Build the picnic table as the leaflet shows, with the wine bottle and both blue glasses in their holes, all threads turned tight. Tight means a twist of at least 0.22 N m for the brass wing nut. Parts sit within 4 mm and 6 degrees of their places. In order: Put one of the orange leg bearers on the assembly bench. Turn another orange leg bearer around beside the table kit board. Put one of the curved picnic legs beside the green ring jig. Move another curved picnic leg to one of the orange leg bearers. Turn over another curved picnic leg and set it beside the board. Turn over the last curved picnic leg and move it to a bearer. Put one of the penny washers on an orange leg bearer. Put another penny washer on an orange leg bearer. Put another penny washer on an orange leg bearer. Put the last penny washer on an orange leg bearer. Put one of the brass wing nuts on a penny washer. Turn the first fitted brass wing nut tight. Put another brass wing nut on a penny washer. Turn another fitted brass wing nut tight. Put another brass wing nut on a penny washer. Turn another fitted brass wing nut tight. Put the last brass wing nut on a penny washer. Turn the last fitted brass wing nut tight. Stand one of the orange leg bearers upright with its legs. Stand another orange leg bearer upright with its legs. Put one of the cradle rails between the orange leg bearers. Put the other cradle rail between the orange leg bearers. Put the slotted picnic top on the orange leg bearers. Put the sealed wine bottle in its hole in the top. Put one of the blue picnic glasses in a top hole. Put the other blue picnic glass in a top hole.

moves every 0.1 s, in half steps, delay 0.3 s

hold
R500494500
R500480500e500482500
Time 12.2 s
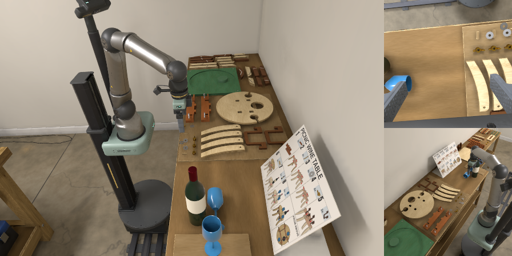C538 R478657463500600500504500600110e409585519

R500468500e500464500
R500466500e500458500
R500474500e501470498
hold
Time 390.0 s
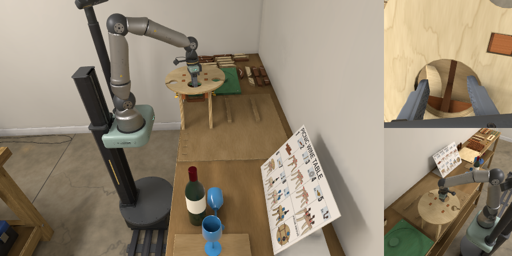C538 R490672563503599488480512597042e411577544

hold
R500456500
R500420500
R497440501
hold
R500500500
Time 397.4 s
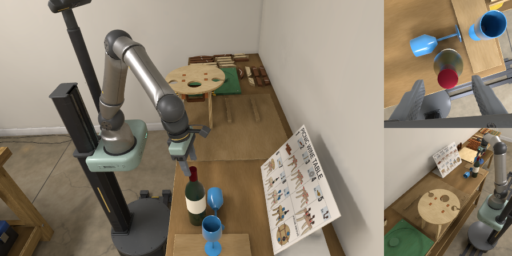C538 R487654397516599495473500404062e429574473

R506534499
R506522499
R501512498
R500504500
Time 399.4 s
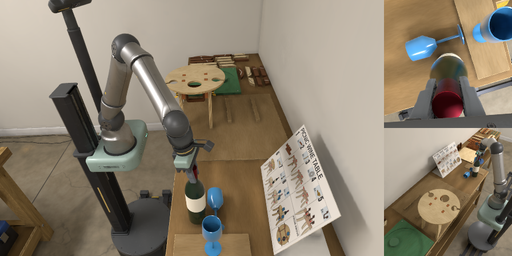C538 R489666396516599496473501404029e435577470

R498438551499488497500
R496448576501482498500
R492452590501478498500
R493454596500476500500
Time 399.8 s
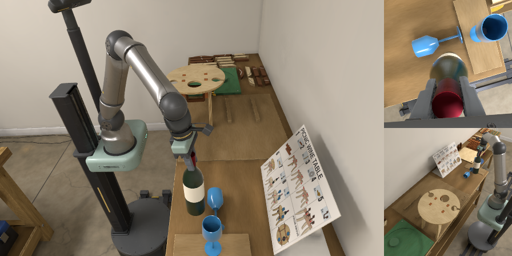C538 R489651398516599496475500403029e429574473

R494454598501476498500
R494456598501476498500
R492456597501476498500
R493454596502476501500
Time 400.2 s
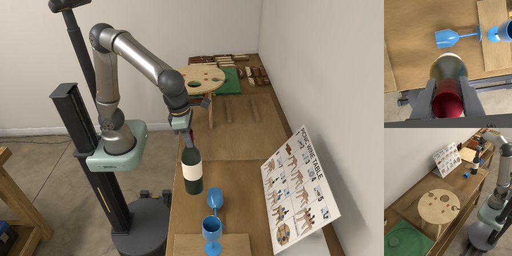C538 R488642417516599498491499400029e413568479

R495454597502476501500
R495456597501478498500
R492456597501476498500
R492456597500476500500
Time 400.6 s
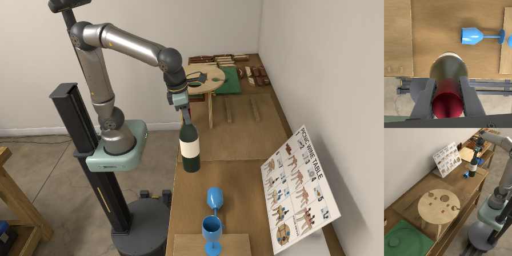C538 R486634435516599501507500400029e397566480

R495456597500476500500
R495454597501476498500
R492454597501476498500
R492454597500476500500
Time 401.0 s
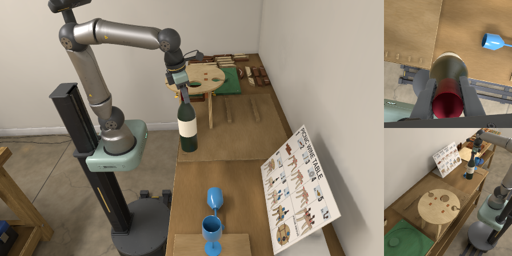C538 R484626457515599504525500403029e388567479

R493456596500476500500
R493456596500476500500
R493456596500476500500
R493456596500478500500
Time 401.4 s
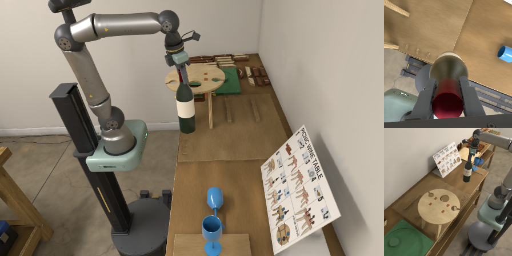C538 R483616481513599507544500410029e385567479

R493456596501478498500
R493456596501476498500
R493458596500476500500
R499466597500476500500
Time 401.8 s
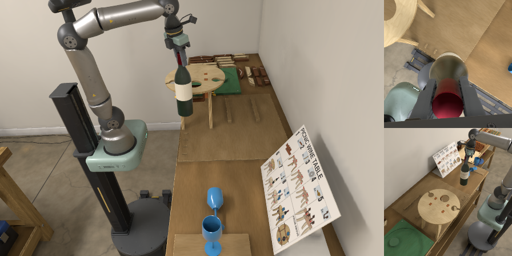C538 R481609500511599509558501419029e387567480

R507474600501476498500
R517486599503476499500
R524496599503474499500
R530504598501474498500
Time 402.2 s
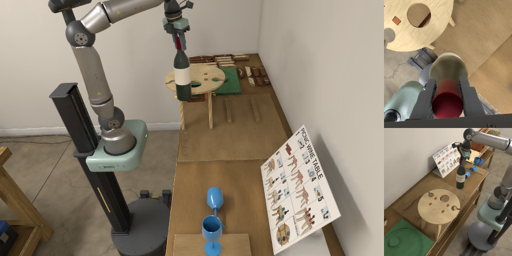C538 R480600521509599511572501430029e394566484

R528504594501476498500
R525504583501480498500
R522502569501484498500
R515500550501488498500e529512536
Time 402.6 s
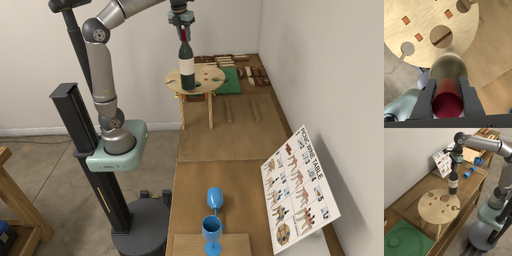C538 R484599544508599514584501446029e406567493

R512498534500490500500
R504494517500494500500
hold
hold
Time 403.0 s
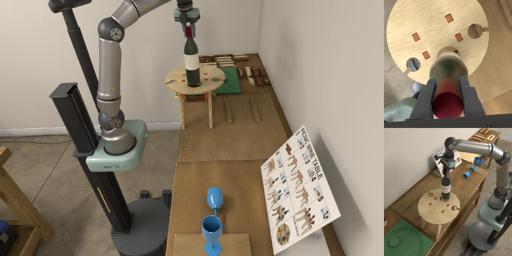C538 R490601561507599516591500458029e416570501

hold
hold
R498496499
R497498498
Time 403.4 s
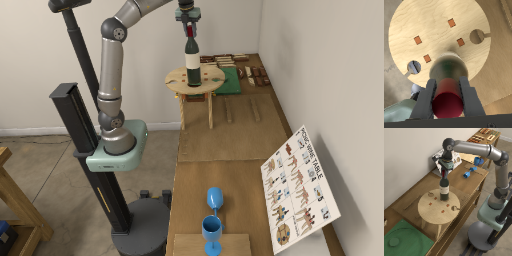C538 R490602565506598516592500462029e418571503

R499500497
R499502497497500501500
R497504498
R497504498
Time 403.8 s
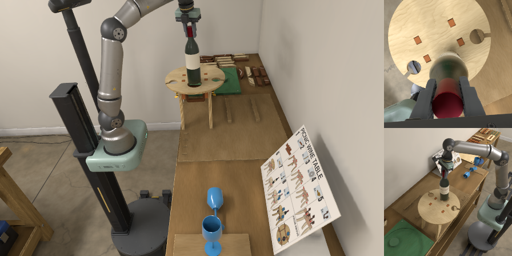C538 R490603565506598516592500461029e417571503

R498500499
R499502497
R498504499
R498502499
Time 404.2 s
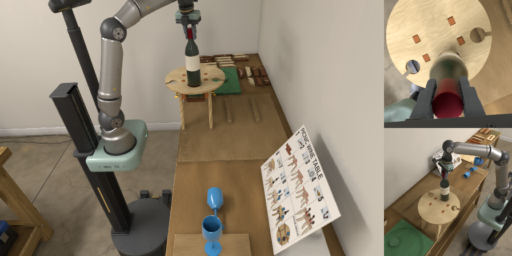C538 R490605565506599515592500462029e417571503

R498498499
hold
hold
hold
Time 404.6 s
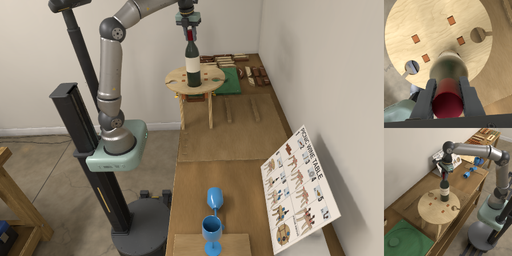C538 R490607565506599515592500461029e416571502

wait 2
R499494497
hold
R498492496
hold
R498492499
